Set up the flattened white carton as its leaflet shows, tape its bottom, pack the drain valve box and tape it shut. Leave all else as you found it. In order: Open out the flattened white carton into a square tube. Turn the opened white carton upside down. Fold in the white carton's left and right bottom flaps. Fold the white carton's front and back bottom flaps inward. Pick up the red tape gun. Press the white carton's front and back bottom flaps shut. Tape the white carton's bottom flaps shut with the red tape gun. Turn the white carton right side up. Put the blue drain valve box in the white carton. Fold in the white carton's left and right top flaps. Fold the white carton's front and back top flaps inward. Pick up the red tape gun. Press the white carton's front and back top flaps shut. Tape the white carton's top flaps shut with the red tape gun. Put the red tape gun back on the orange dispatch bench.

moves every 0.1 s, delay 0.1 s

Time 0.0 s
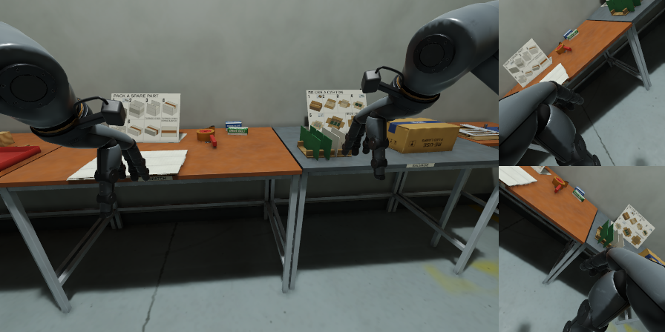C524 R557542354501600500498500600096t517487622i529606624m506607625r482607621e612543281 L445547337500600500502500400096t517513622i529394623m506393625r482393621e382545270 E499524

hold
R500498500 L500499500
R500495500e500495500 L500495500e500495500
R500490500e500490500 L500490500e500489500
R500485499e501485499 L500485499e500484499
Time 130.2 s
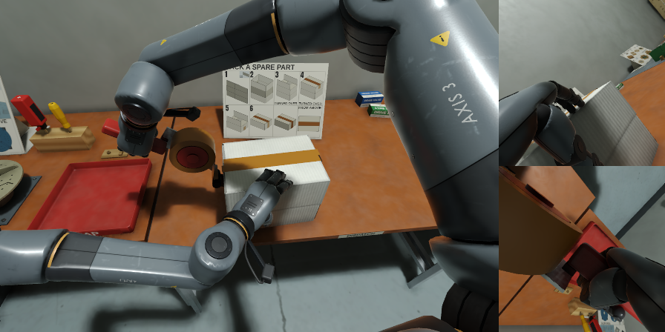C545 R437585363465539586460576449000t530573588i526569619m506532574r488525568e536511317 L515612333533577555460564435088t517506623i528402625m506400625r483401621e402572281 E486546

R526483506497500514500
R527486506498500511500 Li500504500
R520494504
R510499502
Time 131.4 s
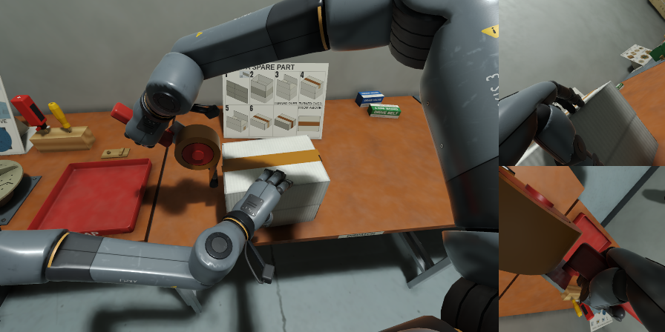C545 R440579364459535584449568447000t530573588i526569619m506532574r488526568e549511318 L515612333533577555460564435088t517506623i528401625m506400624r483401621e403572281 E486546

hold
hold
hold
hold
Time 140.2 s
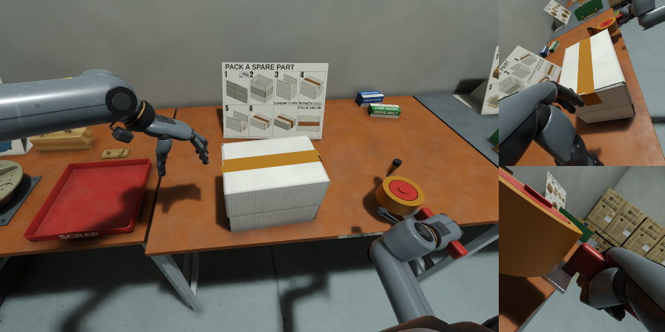C546 R628646326541590516586457527000t529573588i526569619m506532574r488526569e577616223 L458597349500599489415495448089t517506623i528401625m506401625r483401621e390529271 E486546

L498517497501510485500
L499519497503509485500
L500520497504508484500
R499498500502500501500 L500521498505507484500
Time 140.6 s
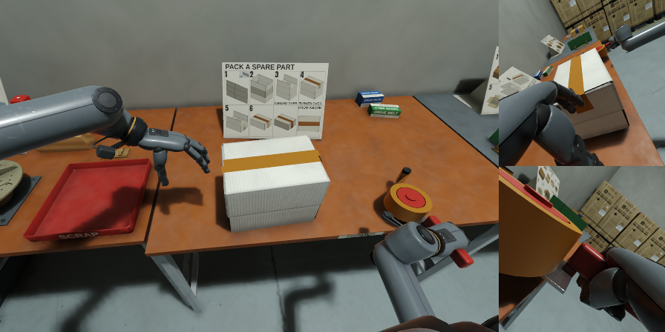C546 R631648324542590511587457523000t529573588i526569619m506532574r488526568e577616223 L458604348520597489408515464089t517506623i528401625m506401625r483401621e387542270 E486546

R499498500503500501500 L500523499507506484500
L500524500508505484500
L499525500509504484500e503542494
L499526501510503484500e506550490
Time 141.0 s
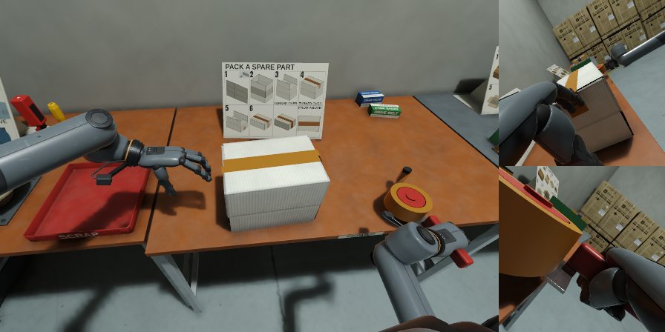C546 R631648324542590512587457523000t529573588i526569619m506532574r488526568e576616223 L459614347543590496412540475089t517506623i528401625m506401625r483401621e386558268 E486546

L498528502510501484500e511555488
R500499500502500500500 L497532502510500485500e517553489
L497527501509500489500
R499499499 L499514500
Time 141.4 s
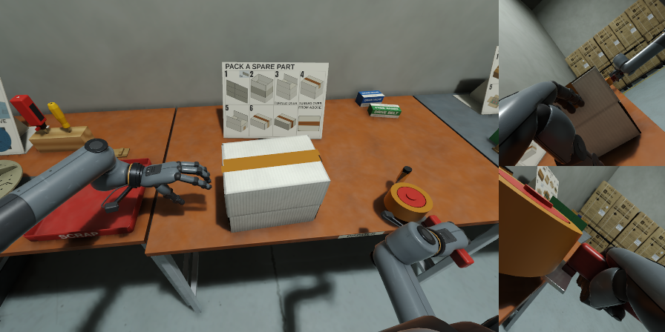C546 R631648324542590513587456523000t529573588i526569619m506532574r488526568e576616223 L459626349563578507424563486089t517506623i528401625m506401625r483401621e391581264 E486546

L500502500501499499500
hold
hold
hold
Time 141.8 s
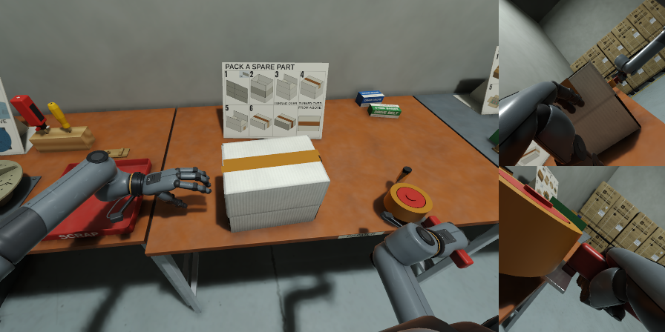C546 R631648324542590513587456523000t529573588i526569619m506532574r488526568e576616223 L459630349566574511427567488089t517506623i528401625m506401625r483401621e393585263 E486546

L500500500
R499497499 L500500501
L500500501500501500500
hold
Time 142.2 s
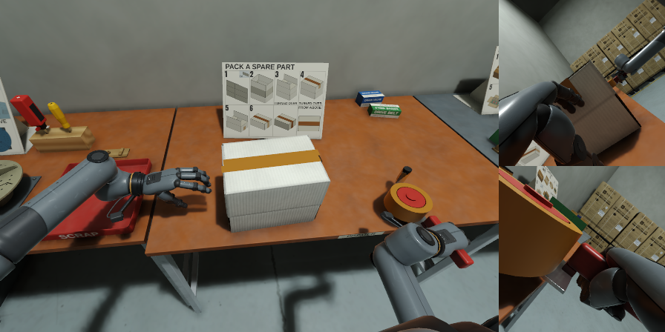C546 R631648323542590513587456523000t529573588i526569619m506532574r488526568e576616222 L459630349566574510427567488089t517506623i528401625m506401625r483401621e393585263 E486546

hold
hold
R496507499503501501500
R494516498505503500500e500500499
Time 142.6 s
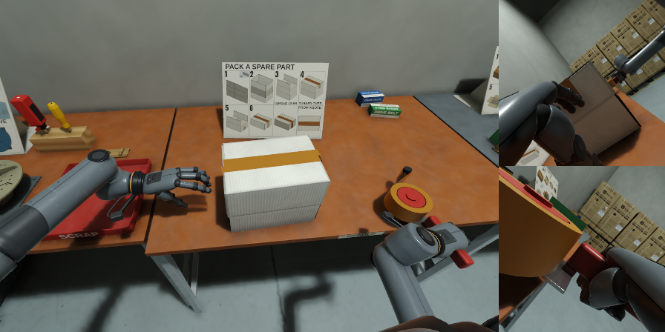C546 R630648323542590513587456522000t529573588i526569619m506532574r488526568e576616222 L459630349566574510427567489089t517506623i528401625m506401625r483401621e393585263 E486546

R496519498e503499500
R499518499
R500514499
R499510499
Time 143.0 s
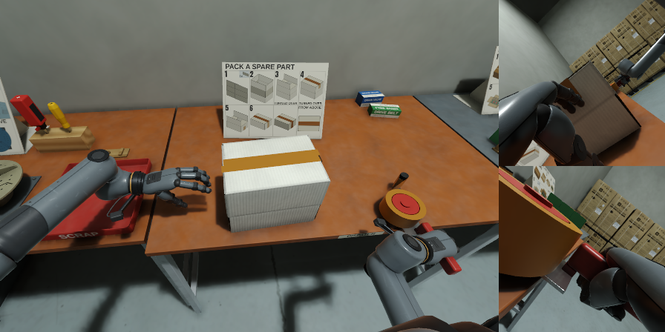C546 R629657323543589514587455519000t529572588i526569619m506532574r488526568e576616222 L459630349566574510426567489089t517506623i528401625m506401625r483401621e393585263 E486546

R499507500
R499505500
hold
R500503499
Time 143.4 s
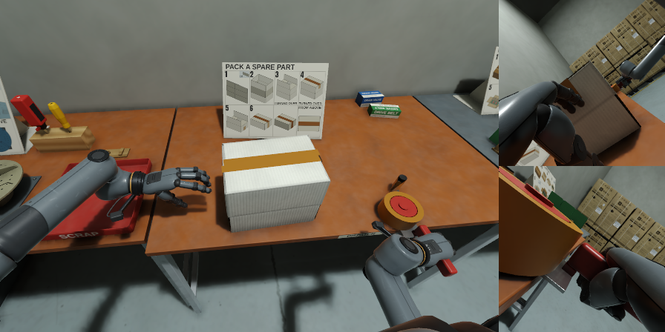C545 R629659323543589516587455518000t530573588i526569619m506532574r488526569e576616223 L459630349566574510427567489089t517506623i528401625m506401625r483401621e393585264 E486546

hold
hold
Rt501506497i500500499m500500507r500500508
Rt496479524i501510500m500503511r500503511
Rt495473525i501516502m500504511r500503512
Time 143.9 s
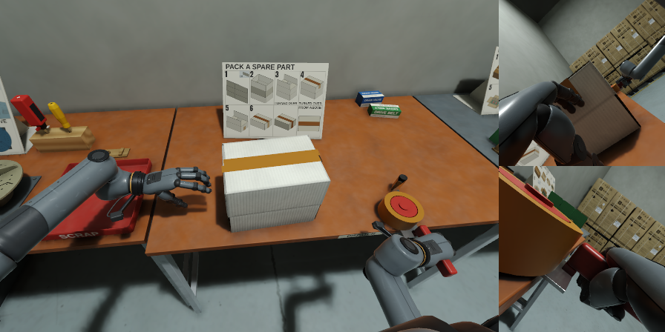C545 R629659323542589516588455518000t530572588i526569619m506532575r488526570e576616223 L459630349566574510427567489089t517506623i528401625m506401625r483401621e393585264 E486546

Rt494471523i501516502m500505512r500505512
R500503500498500499500t495467514i501516500m500506511r500506511
Rt494461511i501510500m500507511r500507511
Rt495463507i500501502m500508511r500508511
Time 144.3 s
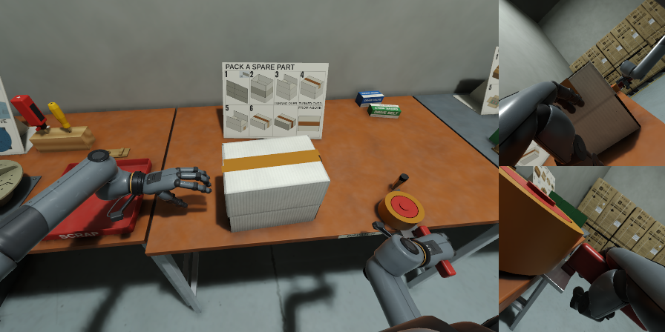C545 R629660323543589515587455518005t524541616i527588620m506537591r488531586e576616223 L459630349566574510427567489089t517506623i528401625m506401625r483401621e393585264 E486546

Rt496471503i499495503m500509510r499509511
Rt497479501i499495503m500510510r499510510
Rt498484500i500498502m500511509r499511510
Rt498486498i500501501m500512508r499511509
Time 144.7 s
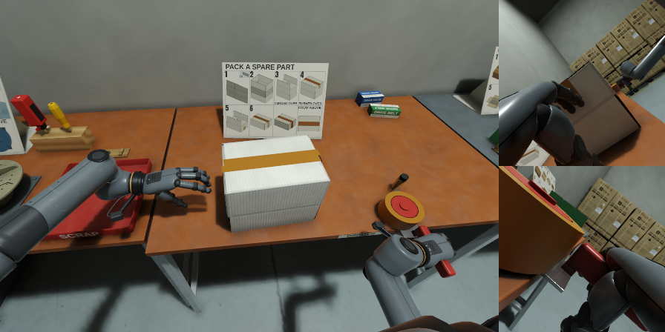C545 R629660323543589515587455518050t518501624i527588623m506548604r487542600e576616223 L459630349566574510427567489089t517506623i528401625m506401625r483401621e393585264 E486546

Ri500503501m500513508r499512508
Ri500503501m500513507r499513507
Ri500503501m500514506r499514506
Ri500504500m500515505r499514505
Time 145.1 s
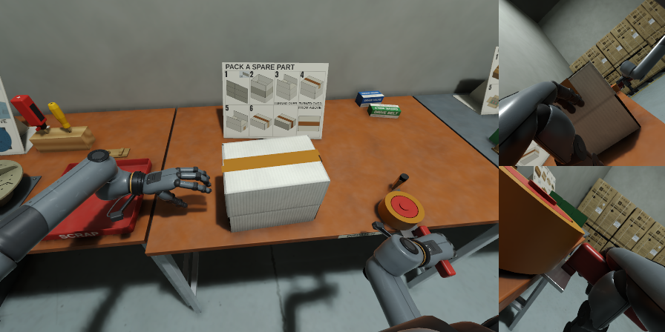C545 R629660323543589515587455518073t516487622i528591624m506563615r486556611e576616223 L459630349566574510427567489089t517506623i528401625m506401625r483401621e393585264 E486546

Ri500505500m500515504r499515504
Ri500505500m500516503r499515503
Ri500504500m500516502r499516502
Ri500503500m500514501r499515501
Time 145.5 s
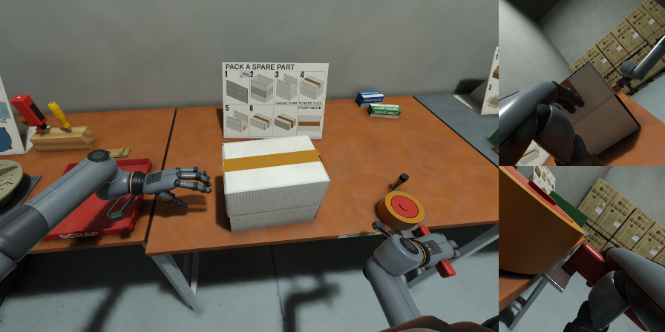C545 R630660323543589515587455518086t516487622i528596625m506582621r485575617e576616223 L459630349566574510427567489089t517506623i528401625m506401625r483401621e393585264 E486546

Rm500510501r499512501
R499502501t500507502m500507502r499514503
R499496501m500504502
R500487500
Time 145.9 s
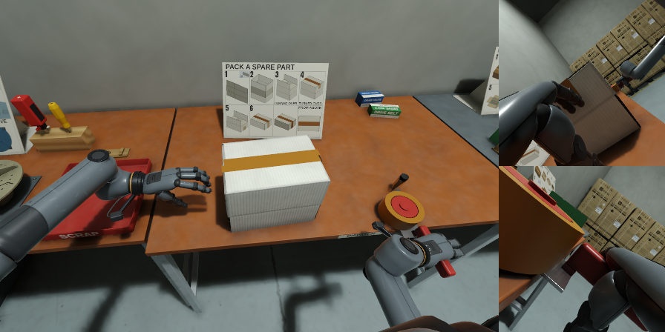C545 R629660323543589515587455518094t516488622i528599625m506598623r483593620e576616223 L459630349566574510427567489089t517506623i528401625m506401625r483401621e393585264 E486546

R500476500
R500465500e504497498
R501456501e507497500
R502450505e508499506
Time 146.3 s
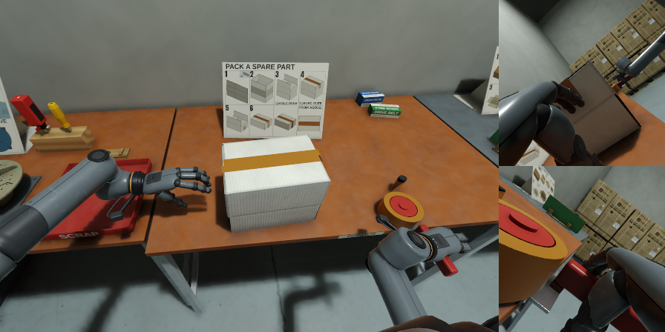C546 R629650323543589515587455519089t517494624i528599625m506600624r483599621e576615222 L459630349566574510427567489089t517506623i528401625m506401625r483401621e393585263 E486546

R505452517e511504521
R507459528499500501500e514505534
R505472527495497503500
R501484520491493506500
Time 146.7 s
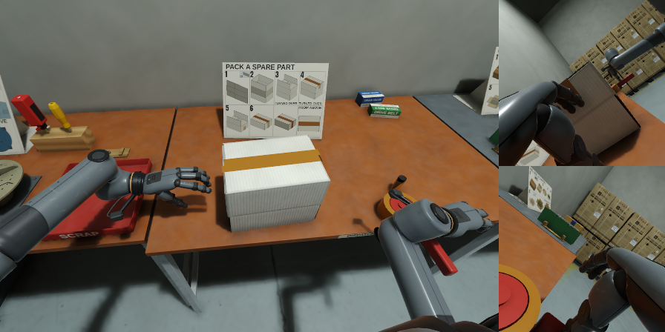C545 R631629330542590514588456519089t516494624i528599625m506599624r483599621e581616231 L459630349566574510427567489089t517506623i528401625m506401625r483401621e393585264 E486546

R498493513488491508500
R496497509487490508500
R496498508487490508500
R496499508488489508500
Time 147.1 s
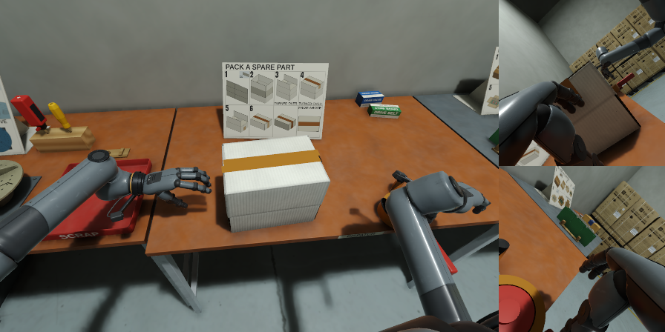C545 R630626336532595503588470537089t516494624i528599625m506599624r483599621e586616240 L459630349566574510427567489089t517506623i528401625m506401625r483401621e393585264 E486546

R495498508488489509500
R495497507488489508500
R495496508488488508500
R495496507488488508500
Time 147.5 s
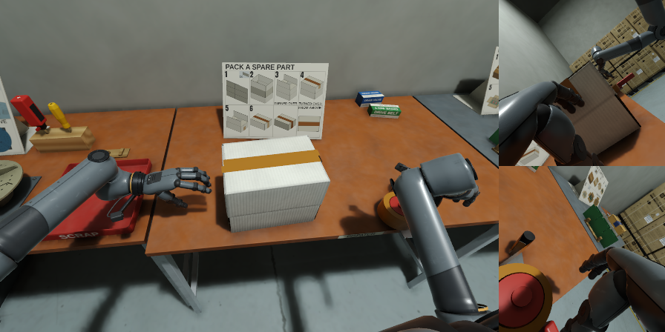C546 R628625339521597489583489555089t516494624i528599625m506599624r483599621e590614247 L459630349566574510427567489089t517506623i528401625m506401625r483401621e393585264 E486546

R495496507489488508500
R494496507489488508500e511492517
R494496507489488508500e511491517
R494496507490487508500
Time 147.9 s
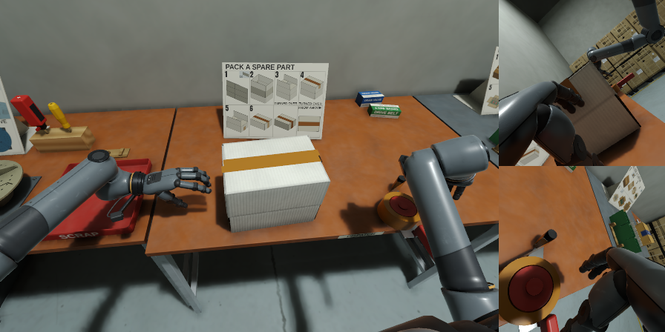C546 R625623342513596474571510570089t516494624i528599625m506599624r483599621e595611255 L459630349566574510427567489089t517506623i528401625m506401625r483401621e393585264 E486546

R494497507490487508500
R494497506490487508500
R493497506491487509500
R493497506491487509500
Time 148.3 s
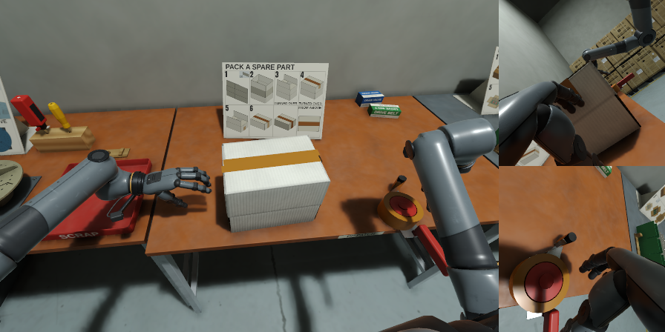C545 R622622344508592461553529579089t516494624i528599625m506599624r483599621e598607263 L459630349566574510427567489089t517506623i528401625m506401625r483401621e393585264 E486546

R493497506491486509500
R493497506492486509500
R493498506492486509500e506490513
R492498506493486509500e513484509
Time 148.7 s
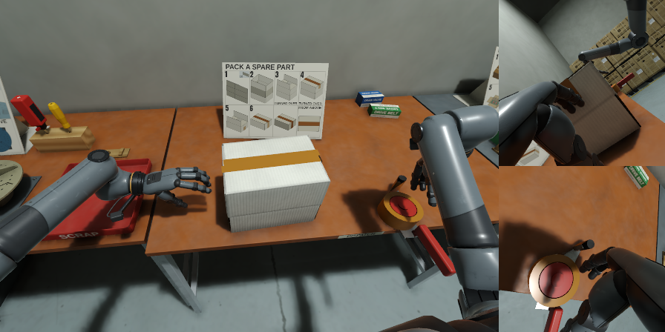C546 R619621346505586450531547583089t516494624i528599625m506599624r483599621e599604270 L459630349566574510427567489089t517506623i528401625m506401625r483401621e393585264 E486546

R492498505493486509500e517480506
R492498505494486509500e517478506
R492498505494486510500e516477507
R493498505495488510500e513478507
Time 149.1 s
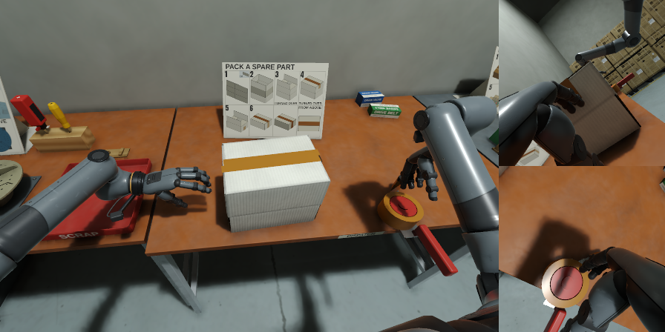C545 R615620348506580441505559581089t516494624i528599625m506599624r483599621e606596274 L459630349566574510427567489089t517506623i528401625m506401625r483401621e393585264 E486546

R496499503497493506500e507487504
hold
hold
hold
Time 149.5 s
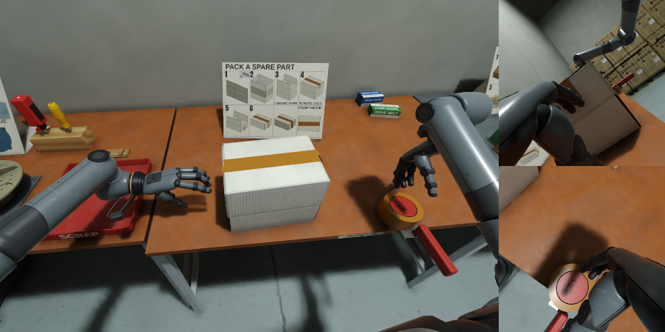C546 R613620349507577437490563577089t516494624i528599625m506599624r483599621e609590276 L459630349566574510427567489088t517506623i528401625m506401625r483401621e393585263 E486546

R496500502498494505500e505491503
R492499504496488509500e509481507
R491498506496486511500e508478509
R490499505497486512500e506479510
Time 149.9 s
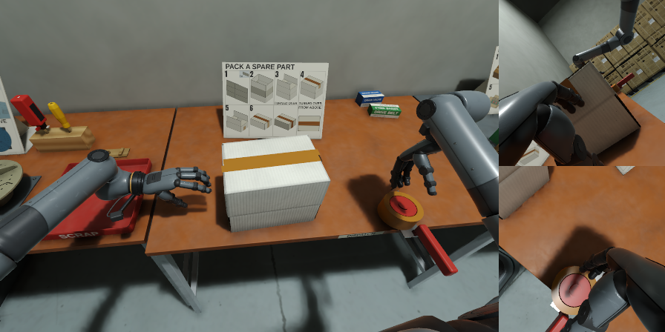C545 R612619350507576435479565573089t516494624i528599625m506599624r483599621e611585278 L459629349566574510427567489088t517506623i528401625m506401625r483401621e393585264 E486546

R490499505497486512500e504480510
R490500505498487512500e503481511
R490500504498487513500e501483511
R490500504499487513500e499486512
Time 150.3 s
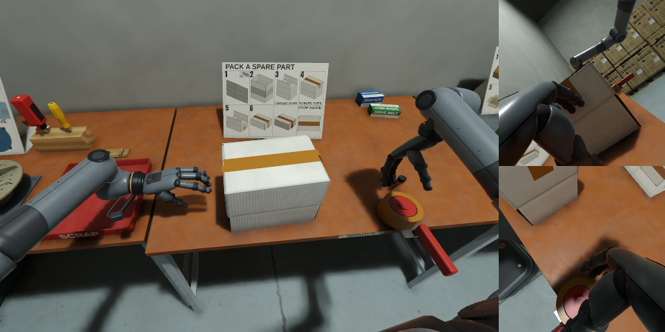C545 R607619352508574433453562562089t516494624i528599625m506599624r483599621e613576283 L459630349566574510427567489089t517506623i528401625m506401625r483401621e393585264 E486546

R490500505500488513500e497489512
R489500505500488514500e496489512
R489501504501488514500e495493512
R489501504502489514500e493500511
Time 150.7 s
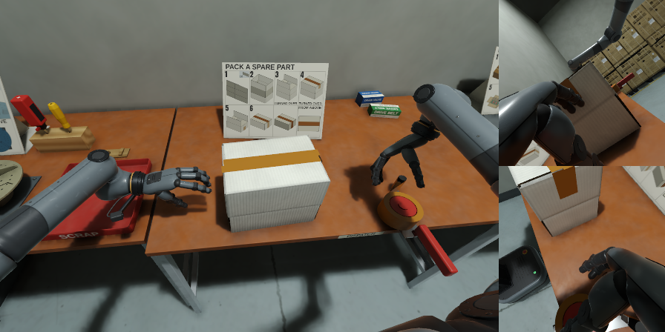C545 R603620354506574433430551550089t516494624i528599625m506599624r483599621e612571288 L459630349566574510427567489089t517506623i528401625m506401625r483401621e393585264 E486546

R488501504502490515500e493499511
R488501505503490515500e492499512
R488502505504490515500
R488503504505491515500
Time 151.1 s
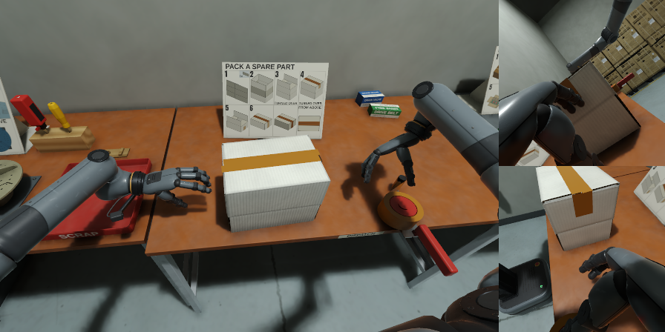C546 R597620356500577436413532538089t516494624i528599625m506599624r483599621e609570294 L459630349566574510427567489088t517506623i528401625m506401625r483401621e393585264 E486546

R488503504506492515500
R488502504506492515500e492503509
R488503504507492516500e493500508
R488503504508493516500
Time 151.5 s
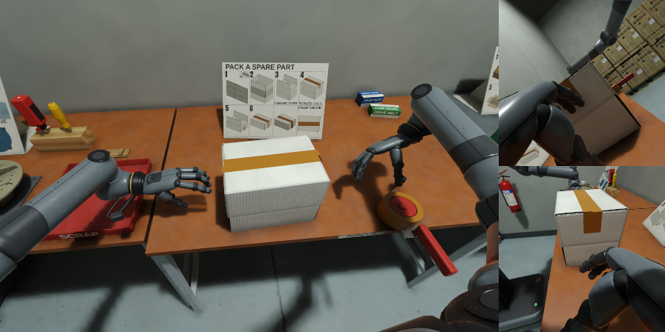C545 R592622358490581442404507527089t516494624i528599625m506599624r483599621e605573297 L459630349566574510427567489089t517506623i528401625m506401625r483401621e393585264 E486546

R488504504508495515500
R488503505509495515500
R488504504510496515500
R488504504511497514500
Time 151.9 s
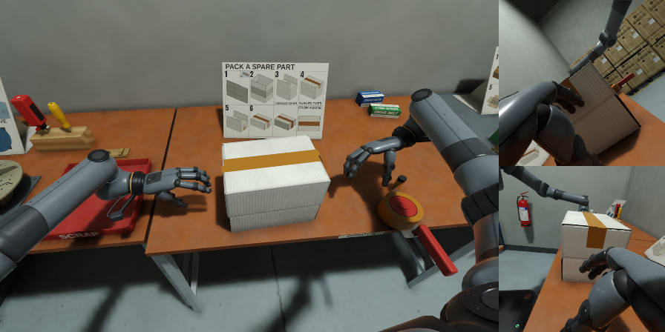C545 R586623361475583451403481517089t516494624i528599625m506599624r483599621e601575300 L459630349566574510427567489089t517506623i528401625m506401625r483401621e393585264 E486546

R489505504511497514500
R489505504512498514500
R488505504512498513500
R489505504512499513500
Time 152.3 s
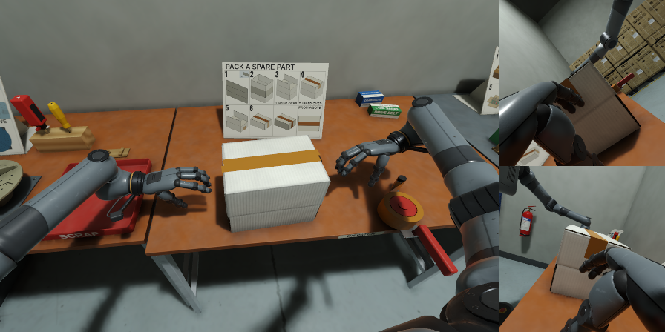C546 R580625363458583464410458507089t516494624i528599625m506599624r483599621e599579300 L459630349566574510427567489089t517506623i528401625m506401625r483401621e393585264 E486546

R489506503513500513500
R489507503514500513500
R490507504514500512500
R491507504513501511500
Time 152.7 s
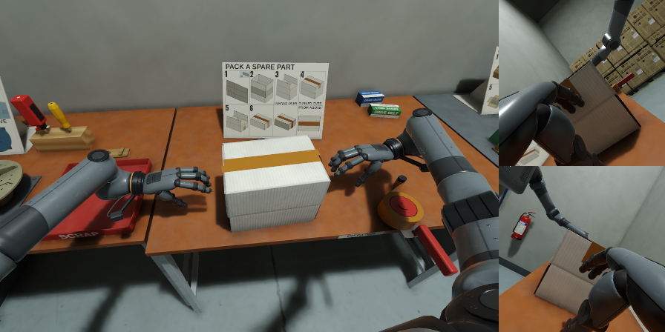C545 R575628365442579480420440496089t516494624i528599625m506599624r483599621e597583300 L459630349566574510427567489089t517506623i528401625m506401625r483401621e393585264 E486546

R494505502508501507500
hold
hold
hold
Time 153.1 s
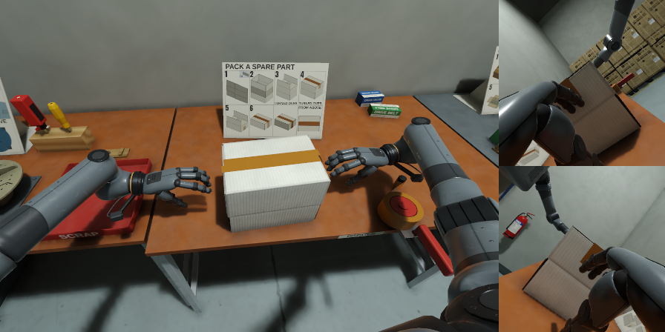C546 R572629367434574490427433488089t516494624i528599625m506599624r483599621e596585299 L459630349566574510427567489089t517506623i528401625m506401625r483401621e393585264 E486546

hold
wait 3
R490500496500501500500 L512500502
R479500493e512511479 L524500504500501500500
R479500494500501500500 L525499504
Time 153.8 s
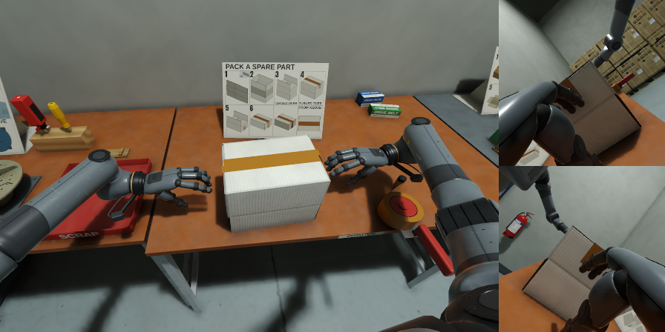C546 R570629366434574490426433489089t516494624i528599625m506599624r483599621e597587297 L461630349566574510427567489089t517506623i528401625m506401625r483401621e394585264 E486546

R483499497 L519499503
R485499498 L514499502
R487498498 L511499501
R491495499 L509495500
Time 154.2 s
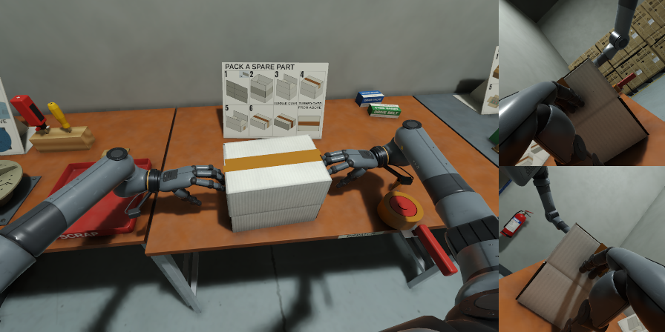C545 R562629364434575490426433490088t516494624i528597625m506599624r483599621e599590292 L470629351566574509426567489087t517506623i528403625m506401625r483401621e397586267 E486546

R492492499i501506499 L507491500499500500500
R494490499497499501500i501509498m500505500r500502499 L506489500497500499500i501492498m500496500
R494490498493499502500i501511498m500506500r500503499 L507488499494500497500i501489498m500494500
R494489498489500502500i501512497m500507500 L507488498490500495500i501488497m500493500r500499501e505503503
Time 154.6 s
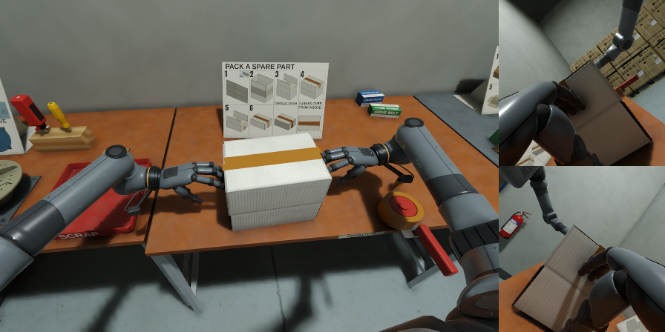C546 R561626364433573489427432491083t516494624i528592626m506595624r483597621e600590290 L470626351567573508428568488082t517506623i528409626m506405625r483402621e396586266 E486546

R494490498485500503500i501514497m500508500r500504500 L507488498486500493500i501486497m500492500e507506503
R494491497483500504500i501515496m500508500 L508490498484500492500i502485496m500492499e509510501
R493492496482501504500i502515496m500508500 L509491497484500491500i502485496m500492499r500499500e509511500
R493493495482501503500i502515496m500508500 L509492496484499491500i502484496m500492499e509513497
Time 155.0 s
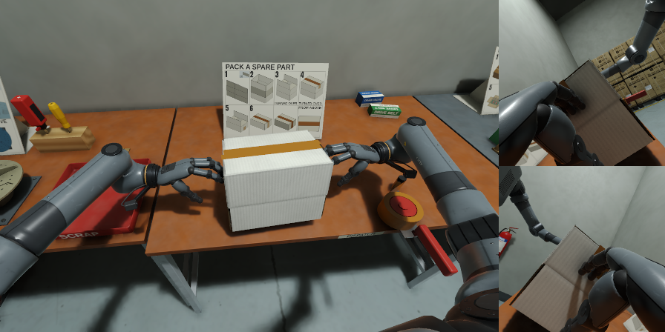C546 R561621363429566475431428507085t516494624i528594626m506597625r483599621e599589293 L471621350575566496435572474084t517506623i528407626m506404625r483401622e398588266 E486546

R492495494482501503500i502515496m500508500 L510493496484498492500i502484496m500492499e508513496
R492495494482501503500i502515496r500499500 L510494495483498493500i502484496e508514494
R491496495483502503500m500508500 L510495496483498493500m500494500e506512493
R491498495483502502500i502515496 L511496496483498493500e505511493
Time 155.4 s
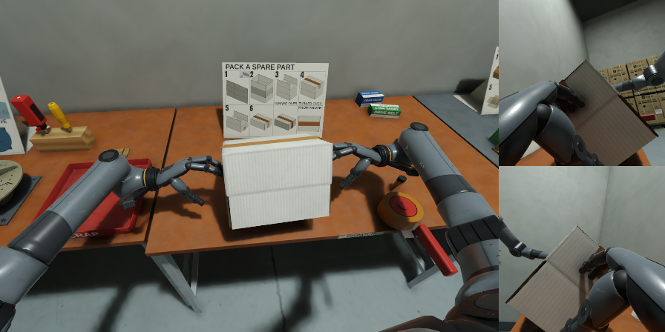C546 R561618361424552462437429530087t516494624i528597625m506598625r483601621e600589292 L472618348584552484447571454089t517506623i528402625m506399624r483400621e401594264 E486546

R491499494482502502500 L512497495483498493500i501487496e506512491
R490500494482502502500 L512499495483497494500i501489496m500497500e504510491
R490501493483502501500i501508497 L512500495483497495500i501491497m500498500e501507491
R490500493483502500500i501505498e503511483 L512500495483498495500i501494498m500499501e502509490
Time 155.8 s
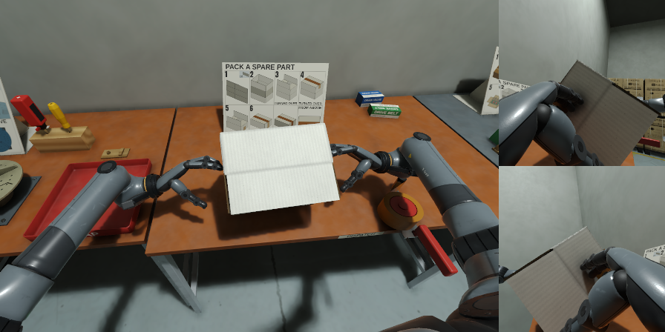C546 R560616359418535455444437553093t516494624i529605623m506602624r483600621e601591288 L473616347591535479460564434093t517506623i529395623m506397624r483400621e403600259 E486546

R490499493482502500500i500502499m500504500e499516481 L512499495483498495500i500497499m500500501e502508489
R490500493482502501500i500499500m500504500e497517480 L512498495484498496500i500501500m500500501
R491499494483503500500i500497500m500504500e500512481 L511498495484498496500i500501500m500500501
R491499494483503500500i500496501e503507482 L511499495483497496500i500502500e498504489
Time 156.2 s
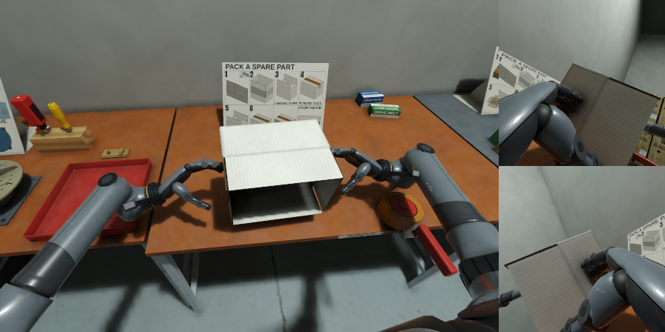C546 R559615357413520454451452573093t517494624i529607623m506600624r483600621e602597279 L475615346596521480472548417092t517506624i529394623m506400624r483400621e402603252 E486546

R491500494483503500500i500495501e502507482 L510498496483497496500i500503501e499505488
R492499495483503499500i499494502e503505482 L510498496483497496500i500503501e494500491
R492498496483503499500i499494502e507500483 L510498496483497496500i500503501
R492498497483504499500e509496484 L510498497483497496500i500504501m500495500
